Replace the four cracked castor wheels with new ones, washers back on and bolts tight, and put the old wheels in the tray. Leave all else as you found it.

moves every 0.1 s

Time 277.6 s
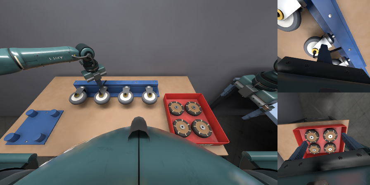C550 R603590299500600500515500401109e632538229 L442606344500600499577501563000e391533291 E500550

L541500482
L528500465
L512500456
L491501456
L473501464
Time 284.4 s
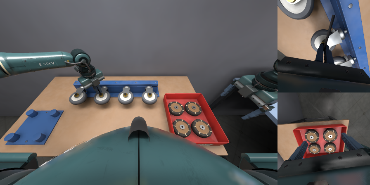C550 R603590299500600500515500401109e633537229 L439607334503600497569500572005e385532285 E500550

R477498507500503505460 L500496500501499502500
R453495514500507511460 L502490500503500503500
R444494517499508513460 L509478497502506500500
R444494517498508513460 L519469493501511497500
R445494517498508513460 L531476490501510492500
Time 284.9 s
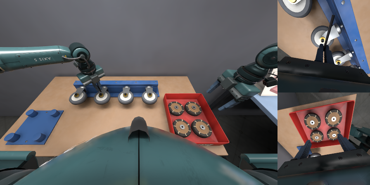C550 R581587306483598500504501400081e632536242 L444598332503600500574498567006e385529285 E500550

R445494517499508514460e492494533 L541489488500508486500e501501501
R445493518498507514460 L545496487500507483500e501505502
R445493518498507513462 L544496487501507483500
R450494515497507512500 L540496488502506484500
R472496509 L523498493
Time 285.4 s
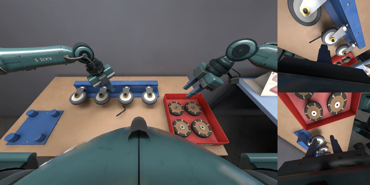C550 R552584315460592500490496401036e626534261 L466595325530595500579475556000e386532286 E500550

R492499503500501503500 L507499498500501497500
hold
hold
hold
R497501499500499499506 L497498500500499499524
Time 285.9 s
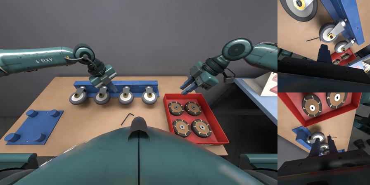C550 R550584316457590500490496401025e626534262 L468594325533594499579473555000e386533286 E500550

R481506496502496496500 L482487497498495495500
R463511493504491493500 L466476495496491490500
R454513491504489492500 L457471494495490488500
R453514491504489492500 L456470494495490488500
R455514491504489492500e465493542 L458469494494490488500
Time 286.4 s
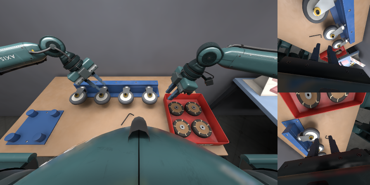C550 R531590313468595500505501400031e616534278 L451582323548588499564465568024e373533269 E500550

R456514491504489492500 L459470494494490488500
R455513492504489492500 L458470495493490488500
R455513491503489492500 L457470494492491488500
R454513491502488492500 L457469494492491488500
R455513491502488492500 L461472494490489489500
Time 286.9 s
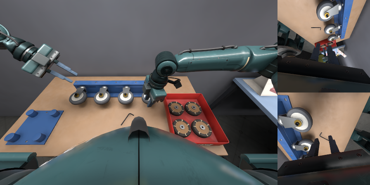C550 R506597308483599500527504404031e590532299 L428566320567575499542464583024e365535250 E500550

R454513491502488492500e440498522 L476483497479478493500
R455514491501489492500 L492495499467468498500e500498497
R457516492501489493500 L500500500462463500500e501494501
R459521492501488494500 L501500501461462500500
R466532493500487496500 L500501500460461500500
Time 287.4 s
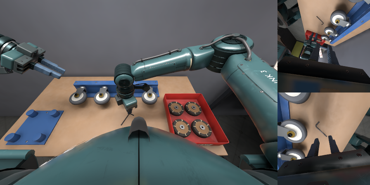C550 R482606303498600500548501412031e557534307 L421561319571571499484517597024e364534248 E500550

R475536495500484498500 L500501500460461499500
R487524498500469499500 L501500500461462499500
R496508499500458500500 L501500500461462500500
R500501500500470500500 L500500500460461500500
R501500500500489500500 L500500500463464500500
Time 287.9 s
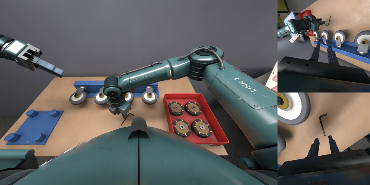C550 R475616302501600500585499448031e547540307 L421561319571571499433568529024e365534248 E500550

L500500500477477500500
L500500500
hold
hold
R499511500
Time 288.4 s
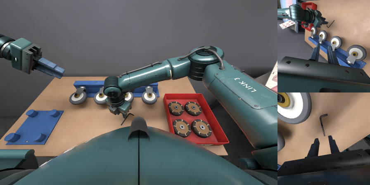C550 R475616302500600500586499449031e548540307 L421561319571571499429571501024e365534247 E500550

R499522500
R499527500
R499527500e495513498
R499525500e496511498
R500524500e498511498
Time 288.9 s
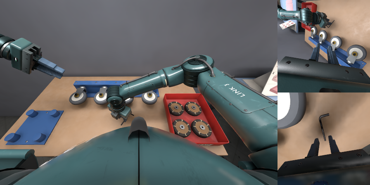C550 R475629302501600500586499449031e545548306 L421561319570571499429570501024e365534247 E500550

R500524500500500501500
R500522500
R500514500
R500506500
hold
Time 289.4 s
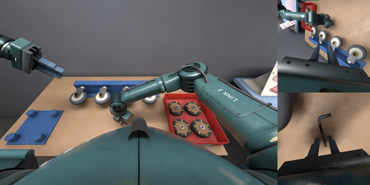C550 R475638302500600500586500449031e544553305 L421561319570571499429571501024e365534248 E500550

R500502500
R500502500500500500470
hold
hold
hold
hold
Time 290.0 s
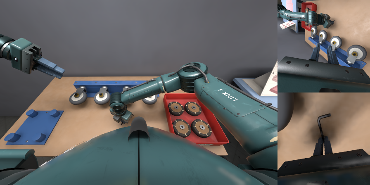C550 R475638302500600500586500449006e544553305 L421561319570571499429571501024e365534248 E500550

hold
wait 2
R500494500
R500484500
R500466500
R500451500
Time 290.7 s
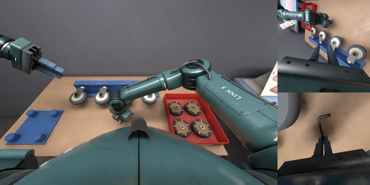C550 R475631302499600500586501449006e546549306 L421561319571571499429571501024e365534247 E500550

R501445500e506467504
R501446499500500499500e505466503
R501446500e506470501
R502449501500499501500e510473500
R511463506500498506500
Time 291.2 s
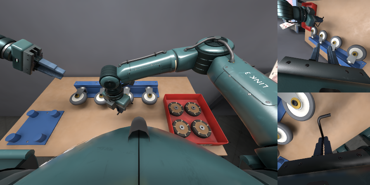C550 R475602302499600500586501449006e550533307 L421562319571571499429571501024e365534247 E500550

R520479511500497511500 L503501501500500500506
R521488513500497515500 L520504504
R518493511500498517500 L538510505e504495513
R516494510500498518500 L546512506
R515494510500498518500 L546512506
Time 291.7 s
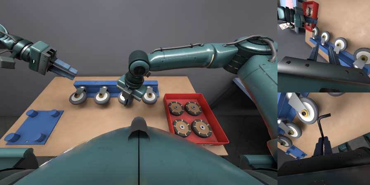C550 R485594308472596500585525453006e576534304 L435565321570571499429571501030e366532253 E500550

R515493510501498518500 L546513506
R515493510501498518500 L546512506
R516492510501498518500 L546512506
R516492510501498517500 L546511506
R516491509501498517500e533513476 L546512506e517494531
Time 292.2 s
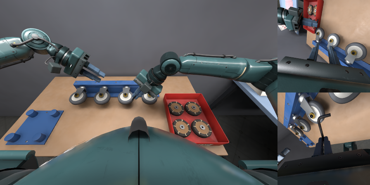C550 R494589313441581501573553457006e599543293 L460571324571571499429571501030e372531268 E500550

R514491509503495517500e529514476 L545512506
R509495506516482511500e517512484 L545512506
R503499502528471503500e506507494 L545512506
R499500500522478500500 L546512507
L542511506
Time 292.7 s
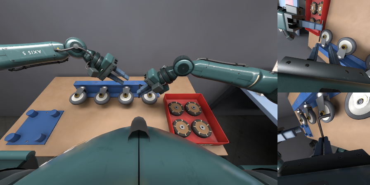C550 R498587316429571501571571497006e607549287 L485578327571571499429571502030e385529285 E500550

L526507503500499500500
L508502501
hold
R500500500
L502502501
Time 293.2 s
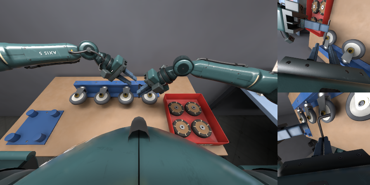C550 R498587316429571501571571499006e607549287 L492580327571571500429571501030e390529289 E500550

L512512505
L521522509499500500500
L522523507
L518519502
L510511500
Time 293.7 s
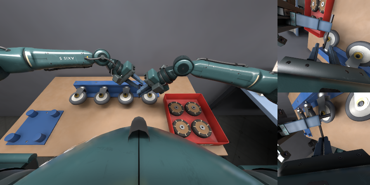C550 R498588316429571501571571499006e607549286 L501589330571571499429571500030e398533296 E500550

L504504500
L501501500
hold
hold
L500500500500500500470
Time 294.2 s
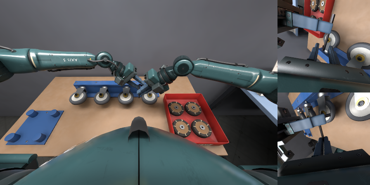C550 R498587316429571501571571499006e607549287 L502590330571571499429571500030e399533297 E500550

hold
hold
hold
hold
hold
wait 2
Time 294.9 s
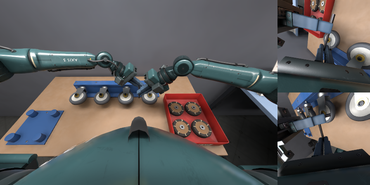C550 R498588316429571501571571499006e607549287 L502590330571571499429571500005e399533297 E500550

R500500500500500500518
hold
hold
hold
hold
hold
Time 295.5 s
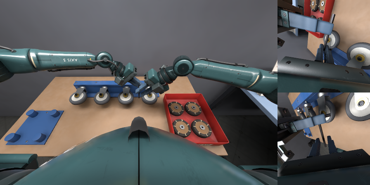C550 R498588316429571501571571499024e607549287 L502590330571571499429571500005e399533297 E500550

R504496500
R512488500
R517483499
R518482499
R514485507498502500500
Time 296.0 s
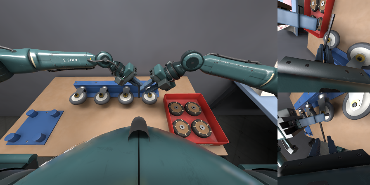C550 R504581316429571501571571499024e611546283 L502590330571571499429571500005e399533297 E500550

R508491521494506500500e499495502
R504495531491509500500e492495509 L500500492503503500500
R502496533490510500500e488497512 L499500478507507500500
R501497525483517500500e491497509 L499499467509510500500
R501498512472529500500e495494505 L499498462509511500500
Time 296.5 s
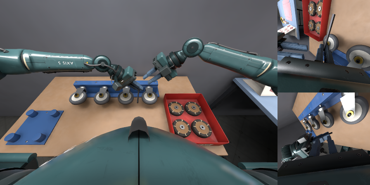C550 R507578329429571501568568471024e608544286 L502590321571571499430570513005e396532294 E500550

R501500502464536500500e501492500 L500499471516517500500
R500500500461539500500 L500500486528528500500
R500500500461539500500 L500500497536536500500
R500501500461540500500e501489500 L500500500539539500500
R500500500461539500500 L500500500539539500500e498511499
